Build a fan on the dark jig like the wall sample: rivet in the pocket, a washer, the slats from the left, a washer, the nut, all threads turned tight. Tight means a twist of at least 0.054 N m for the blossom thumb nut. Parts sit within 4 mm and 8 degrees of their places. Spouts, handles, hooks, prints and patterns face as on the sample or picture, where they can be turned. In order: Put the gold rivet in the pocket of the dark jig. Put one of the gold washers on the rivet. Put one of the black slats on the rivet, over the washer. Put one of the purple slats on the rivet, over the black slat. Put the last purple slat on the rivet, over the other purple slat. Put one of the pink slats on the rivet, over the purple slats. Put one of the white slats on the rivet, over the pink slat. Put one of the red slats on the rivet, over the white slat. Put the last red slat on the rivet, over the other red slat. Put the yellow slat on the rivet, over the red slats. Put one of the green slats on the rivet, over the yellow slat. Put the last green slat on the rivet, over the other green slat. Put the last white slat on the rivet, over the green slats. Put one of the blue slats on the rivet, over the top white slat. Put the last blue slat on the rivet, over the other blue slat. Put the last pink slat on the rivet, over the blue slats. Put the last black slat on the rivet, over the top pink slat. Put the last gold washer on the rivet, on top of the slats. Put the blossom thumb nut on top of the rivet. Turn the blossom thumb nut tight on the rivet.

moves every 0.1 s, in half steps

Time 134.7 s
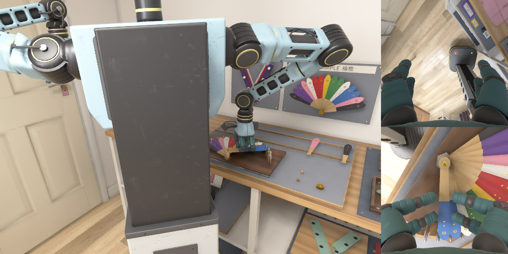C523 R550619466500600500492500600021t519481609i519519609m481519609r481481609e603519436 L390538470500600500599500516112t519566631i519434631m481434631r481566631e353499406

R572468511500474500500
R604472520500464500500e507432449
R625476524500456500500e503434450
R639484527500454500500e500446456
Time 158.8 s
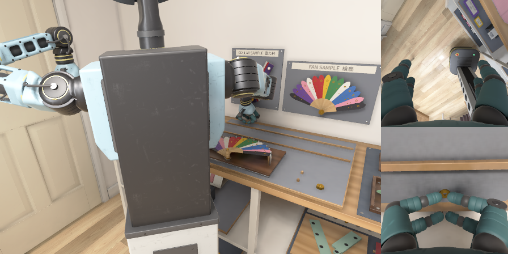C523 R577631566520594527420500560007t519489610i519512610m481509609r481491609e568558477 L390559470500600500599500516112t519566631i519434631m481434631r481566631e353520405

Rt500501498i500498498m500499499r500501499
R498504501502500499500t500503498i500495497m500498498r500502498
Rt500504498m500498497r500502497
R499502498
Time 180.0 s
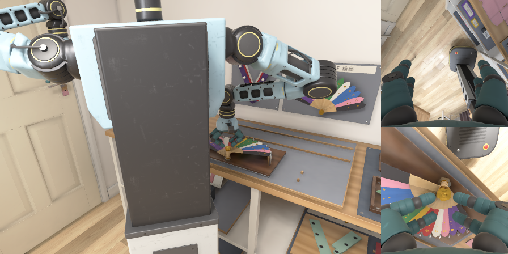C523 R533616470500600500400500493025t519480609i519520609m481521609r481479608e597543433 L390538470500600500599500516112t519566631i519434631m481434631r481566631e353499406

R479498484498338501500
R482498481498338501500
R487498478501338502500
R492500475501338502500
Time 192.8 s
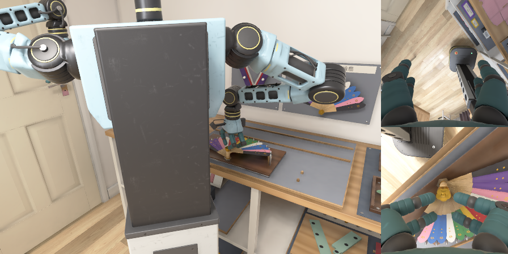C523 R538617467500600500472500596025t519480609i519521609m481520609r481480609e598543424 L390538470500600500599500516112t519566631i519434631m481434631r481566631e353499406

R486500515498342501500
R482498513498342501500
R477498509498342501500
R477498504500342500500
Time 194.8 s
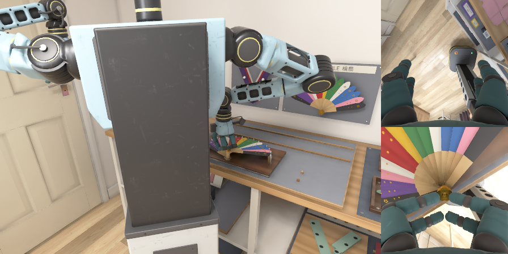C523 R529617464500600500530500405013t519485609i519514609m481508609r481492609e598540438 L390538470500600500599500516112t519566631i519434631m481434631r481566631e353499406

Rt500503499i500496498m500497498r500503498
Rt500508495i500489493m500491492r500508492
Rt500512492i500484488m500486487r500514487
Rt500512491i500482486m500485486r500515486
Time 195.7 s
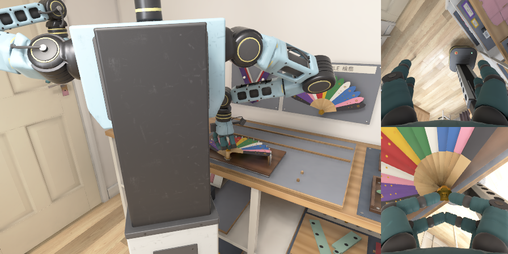C523 R529617464500600500521500402011t519486609i519514609m481505607r481495607e597540438 L390538470500600500599500516112t519566631i519434631m481434631r481566631e353499406

R500500516501608502500e494518490
R505502520500628500500
R509502520500638500500
R513502518500640500500
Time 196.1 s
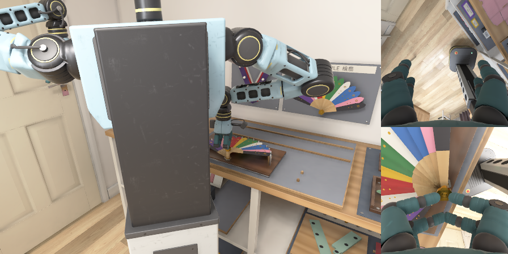C523 R530617467500600499460500408011t519486609i519514609m481505607r481495607e597543436 L390538470500600500599500516112t519566631i519434631m481434631r481566631e353499406

R515500517500642500500
R519500512500642500500
R521500508502642499500
R524502505502642499500
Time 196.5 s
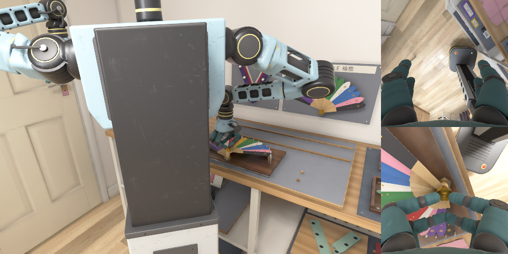C523 R532617469500600499408499462011t519486609i519514609m481505607r481495607e597543434 L390538470500600500599500516112t519566631i519434631m481434631r481566631e353499406

R523500500502642499500e504498475
R524502497500642500500
R524502493500642500500
R521502488500642500500
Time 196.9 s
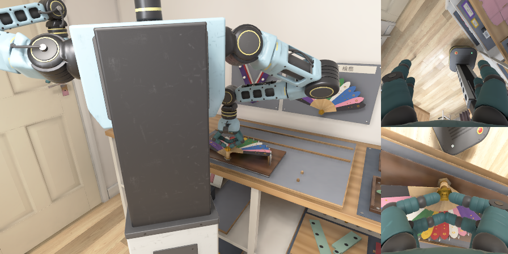C523 R535617470500600500404500528011t519486609i519514609m481505607r481495607e598542430 L390538470500600500599500516112t519566631i519434631m481434631r481566631e353499406

R519500484499642498500
R515500482499642498500e501512458
R513500478499642498500
R509502476502642499500
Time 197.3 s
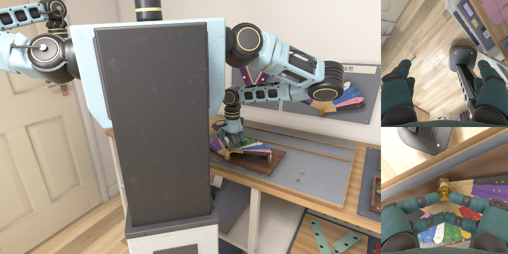C523 R538617467500600499459501591011t519486609i519514609m481505607r481495607e598543424 L390538470500600499599500516112t519566631i519434631m481434631r481566631e353499406

R504502475502638499500
R501502478502616499500
R499502482499592498500
R498502485499584498500
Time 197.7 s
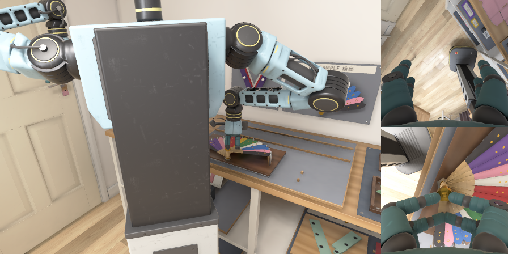C523 R539617464500600500524500597011t519486608i519514609m481505607r481495607e596548415 L390538470500600500599500516112t519566631i519434631m481434631r481566631e353499406

R495502484500588500500
R494502485500582500500
R495502487500570500500t500511492i500482484
R495502491500546500500
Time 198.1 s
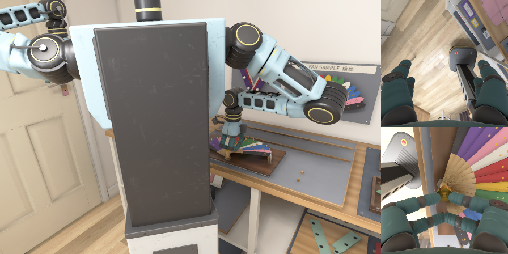C523 R538617462500600500562500578011t519486609i519514609m481505607r481495607e591554408 L390538470500600500599500516112t519566631i519434631m481434631r481566631e353499406

hold
hold
hold
hold
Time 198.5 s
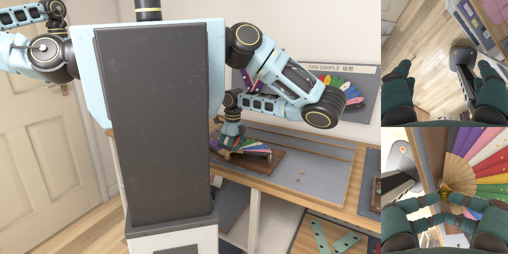C523 R537617462500600500570500571011t519486609i519514609m481505607r481495607e589555406 L390538470500600500599500516112t519566631i519434631m481434631r481566631e353499406

hold
R503500501499480498500
R505500504499460498500
R507500508500442500500
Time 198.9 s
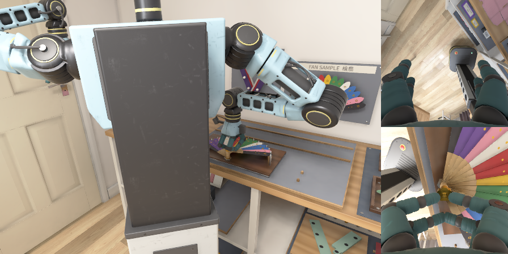C523 R538617462500600500565500576011t519486609i519514609m481505607r481495607e590554407 L390538470500600500599500516112t519566631i519434631m481434631r481566631e353499406

R505500509498438501500t500509494i500486488m500490491r500510491
R504498507498454501500t500503498i500495496m500496497r500504497
R502494503500472500500t500499500i500501500m500501500r500499500
R501484502t500496500i500503500m500503500r500497500
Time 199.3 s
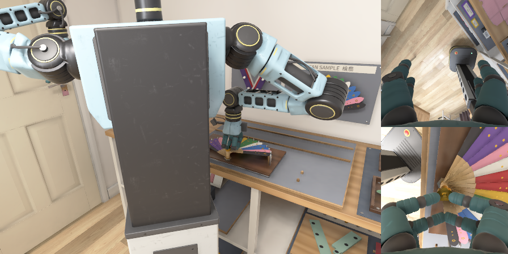C523 R538617463500600499544500590012t519486609i519514609m481506608r481495607e594551412 L390538470500600500599500516112t519566631i519434631m481434631r481566631e353499406

R502472503t500494500i500506500m500505500r500495500
R503458517t500490501i500511501m500516501r500484501
R503448537t500493500i500508500
R505434564m500513501r500487501
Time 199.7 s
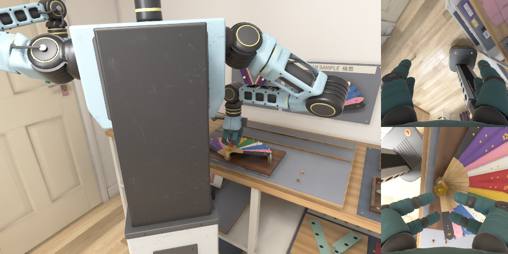C523 R539611466500600500541500591029t519477609i519522610m481517609r481483609e594550414 L390538470500600500599500516112t519566631i519434631m481434631r481566631e353499406

R506426580
R506428580
R505438567
R504458542
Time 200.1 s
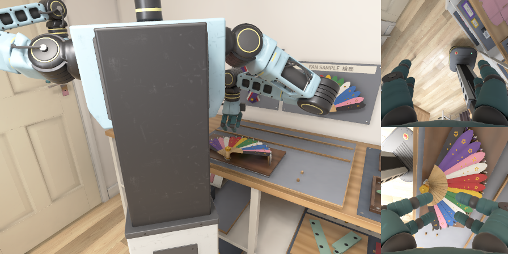C523 R539601478500600500541500591032t519476609i519524609m481524609r481476609e593553424 L390538470500600500599500516112t519566631i519434631m481434631r481566631e353499406

hold
R501490506
hold
hold
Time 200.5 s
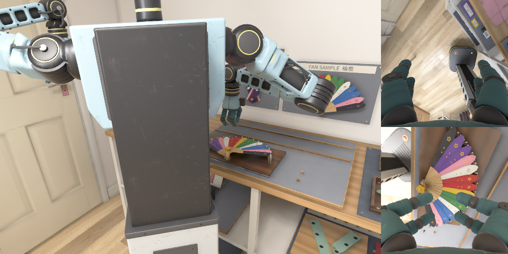C523 R539598481500600500541500591032t519476609i519524609m481524609r481476609e593553427 L390538470500600500599500516112t519566631i519434631m481434631r481566631e353499406

hold
hold
hold
hold
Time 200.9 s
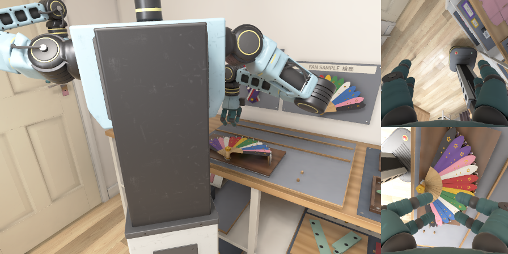C523 R539598481500600500541500591032t519476609i519524609m481524609r481476609e593553427 L390538470500600500599500516112t519566631i519434631m481434631r481566631e353499406

hold
hold
hold
hold
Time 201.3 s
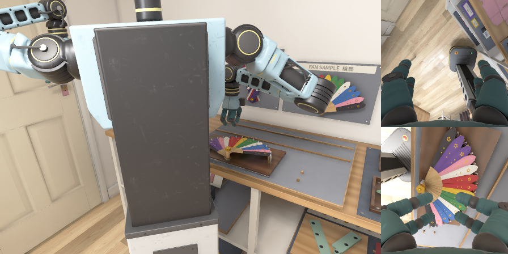C523 R539598481500600500541500591032t519476609i519524609m481524609r481476609e593553427 L390538470500600500599500516112t519566631i519434631m481434631r481566631e353499406

done
